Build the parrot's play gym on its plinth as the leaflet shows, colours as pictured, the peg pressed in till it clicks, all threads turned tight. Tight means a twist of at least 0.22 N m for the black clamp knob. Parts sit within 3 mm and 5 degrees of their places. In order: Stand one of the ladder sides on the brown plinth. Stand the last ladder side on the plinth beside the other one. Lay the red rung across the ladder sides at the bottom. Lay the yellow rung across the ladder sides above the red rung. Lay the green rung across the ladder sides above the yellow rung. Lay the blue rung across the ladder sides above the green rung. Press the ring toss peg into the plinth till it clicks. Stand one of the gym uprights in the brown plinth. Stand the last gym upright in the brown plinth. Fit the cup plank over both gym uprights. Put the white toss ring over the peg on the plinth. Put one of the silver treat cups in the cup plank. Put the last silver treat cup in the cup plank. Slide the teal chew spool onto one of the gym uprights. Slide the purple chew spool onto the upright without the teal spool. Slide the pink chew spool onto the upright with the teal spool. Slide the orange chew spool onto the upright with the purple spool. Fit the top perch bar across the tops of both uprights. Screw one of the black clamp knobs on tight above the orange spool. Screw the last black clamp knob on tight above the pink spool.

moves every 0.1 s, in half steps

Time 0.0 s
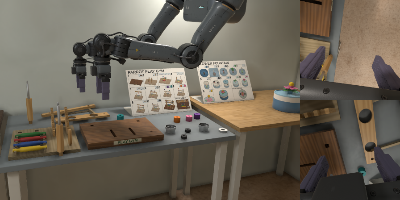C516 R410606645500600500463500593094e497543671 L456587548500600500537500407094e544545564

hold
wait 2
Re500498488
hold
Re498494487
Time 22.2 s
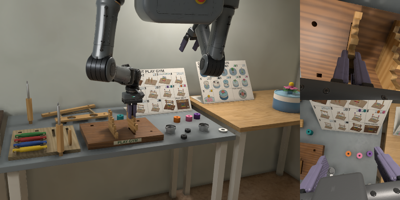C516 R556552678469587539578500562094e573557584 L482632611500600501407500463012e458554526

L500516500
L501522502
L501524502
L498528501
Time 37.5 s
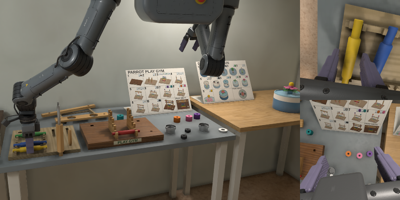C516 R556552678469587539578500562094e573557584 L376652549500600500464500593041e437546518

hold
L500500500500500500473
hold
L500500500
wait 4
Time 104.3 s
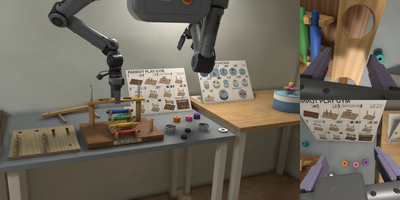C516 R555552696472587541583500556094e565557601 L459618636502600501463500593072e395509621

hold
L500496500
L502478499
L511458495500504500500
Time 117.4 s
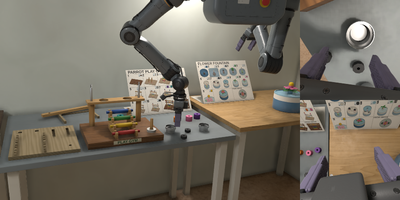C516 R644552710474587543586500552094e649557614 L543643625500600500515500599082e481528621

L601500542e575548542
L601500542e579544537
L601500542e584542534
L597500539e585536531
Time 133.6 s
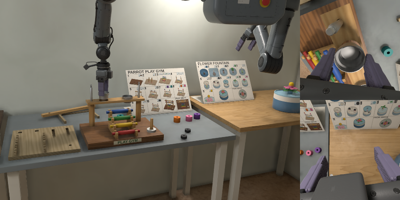C516 R644552709474587543586500552094e649557614 L444607630500600500515500599057e455480583

L503506501
L503516501
L501524502
L498526501
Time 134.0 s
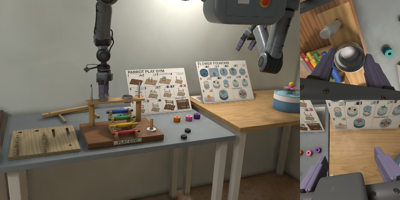C516 R644552709474587543586500552094e649557614 L444611630500600500515500599057e455482585

L500526500
L500524500
L500514500
hold
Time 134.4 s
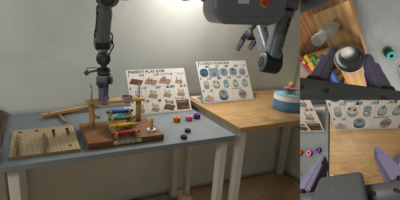C516 R644552710474587543586500552094e649557614 L444615630500600500515500599057e455485587

hold
L502504499500500500513
hold
hold
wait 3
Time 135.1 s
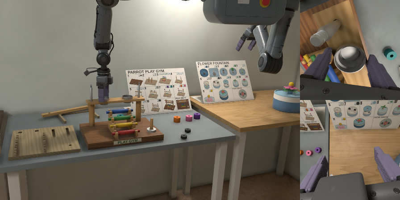C516 R644552710474587543586500552094e649557614 L444615630500600500515500599070e455485587

L500492500
L500476500
L499464520500500500494
L496462553
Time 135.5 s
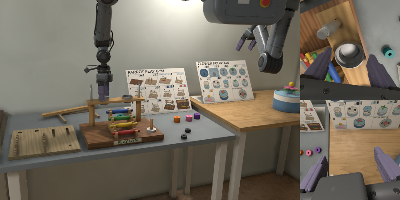C516 R644552709474587543586500552094e649557614 L444611631500600500515500599070e455483586

L499472579
L502486592e501524557
L511512591e505532571
L520538582
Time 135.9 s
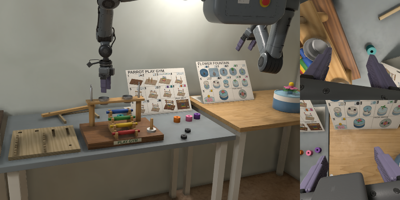C516 R644552710474587543586500552094e649557614 L445608650500600500515500599068e456488597

L531562566
L533574555
L534580545
L535582539
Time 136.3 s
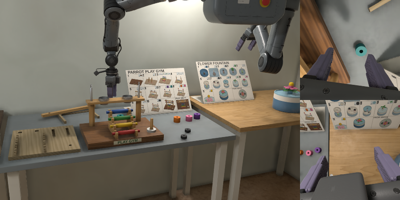C516 R644552710474587543586500552094e649557614 L452624663500600500515500599064e461500612

L536582534
L536582534
L530570531
L521550522
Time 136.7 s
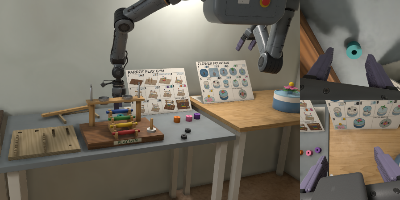C516 R644552710474587543586500552094e649557614 L459639669501600500515500599064e472514624

L512528511
hold
hold
hold
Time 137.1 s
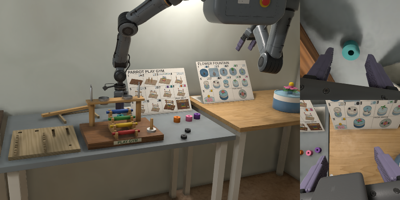C516 R644552709474587543586500552094e649557614 L461645672500600500515500599064e475517626

hold
L502520503
L505542504
L508550502
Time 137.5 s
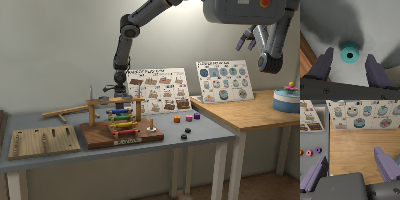C516 R644552709474587543586500552094e649557614 L461648672500600500515500599064e479521629

L502544499501500502500
L497526499
hold
hold
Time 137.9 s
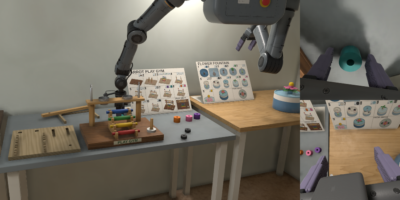C516 R644552709474587543586500552094e649557614 L462655672500600500515500599064e486527631

L498500501500500500460
L500500500500500500460
L501500502500500500460
hold
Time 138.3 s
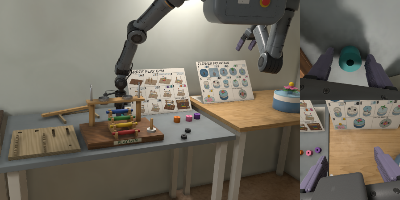C516 R644552709474587543586500552094e649557614 L461655672500600500514500599056e486527632

L500500500500500500460
L500500500500500500460
L500500500
hold
hold
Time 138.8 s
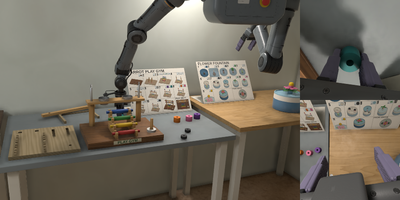C516 R644552709474587543586500552094e649557614 L462655672500600500514500599038e486527632

hold
hold
L501480497
L504458495
L510434486
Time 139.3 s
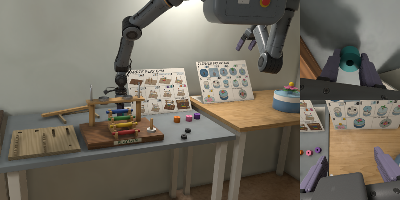C516 R644552710474587543586500552094e649557614 L462649671499600501514500599038e480522628

L525418479
L530406473
L533402474
L535402473
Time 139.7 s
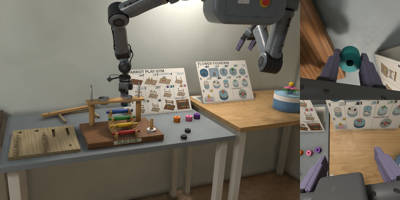C516 R644552709474587543585500552094e649557614 L469628666499600501514499599038e464507615

L534402471
L534400471
L532400472
L534402471
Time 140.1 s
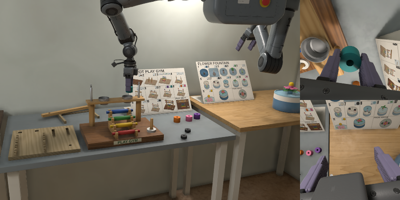C516 R644552710474587543586500552094e649557614 L476606659499600501515499599038e458494603

L535402470
L541412464
L549426458
L548460459
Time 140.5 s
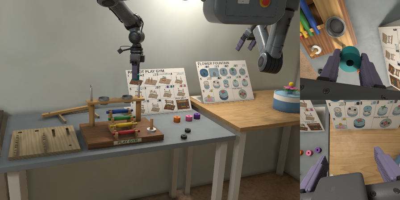C516 R644552709474587543586500552094e649557614 L485587651499600501515499599038e455484594

L537494469
L521508481
hold
L502502499
hold
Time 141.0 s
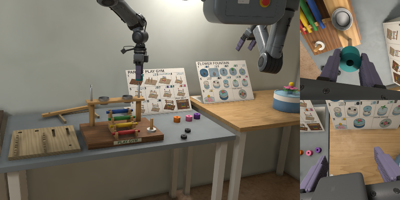C516 R644552710474587543586500552094e649557614 L489588648500600500514500599038e455484593

hold
hold
L498510501
L498522501
L500526500
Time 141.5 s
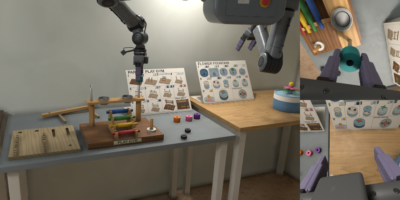C516 R644552710474587543586500552094e649557614 L489591648500600500515500599038e455485593

L500526500
L500526500
L500522500
L500512500
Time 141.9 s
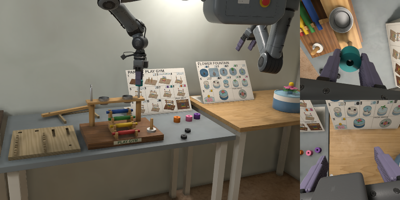C516 R644552709474587543586500552094e649557614 L489596648500600500514500599038e456487595

L500504500
hold
hold
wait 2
L500516500
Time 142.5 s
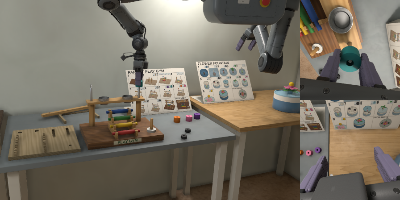C516 R644552709474587543586500552094e649557614 L489597648500600500514500599038e456488595

L500534500
L500552500
L500562500
L502558499
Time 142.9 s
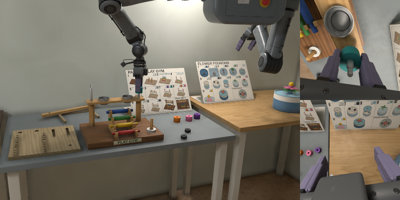C516 R644552710474587543586500552094e649557614 L489607648500600500514500599038e457493598

L500542500
L498520501
hold
L500504500
hold
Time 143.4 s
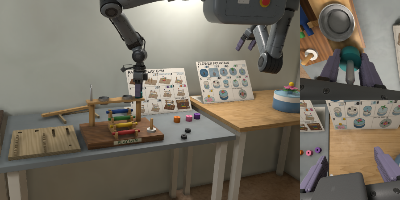C516 R644552709474587543586500552094e649557614 L489613648500600500514500599038e458496599

L500504500500500500514
hold
hold
hold
hold
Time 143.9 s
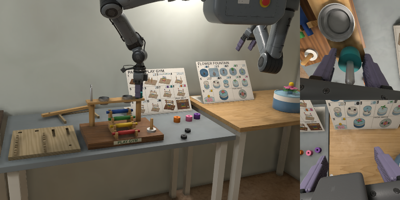C516 R644552709474587543586500552094e649557614 L489613648500600500514500599052e458496600

hold
L500496500
L500480500
L504462499500500500512
L534460501
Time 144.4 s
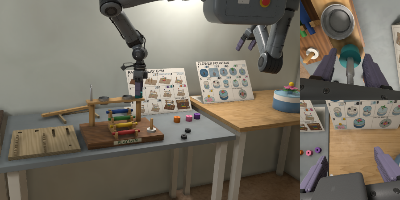C516 R644552710474587543586500552094e649557614 L490609648500600500514500599052e457494598

L571470506e503506527
L596488512
L601504516
L601520523
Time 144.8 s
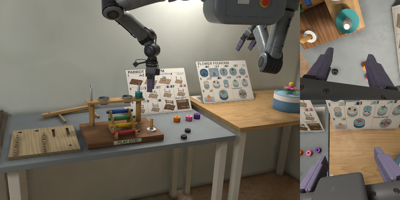C516 R644552710474587543586500552094e649557614 L508606650500600500514500599064e460499607

L598530534
L594536542
L589542545
L583546546e564552573
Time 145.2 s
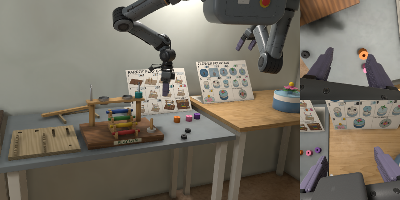C516 R644552710474587543586500552094e650557614 L527612657500600500514500599064e471513624

L580550550
L580550553
L580550550
L579550551
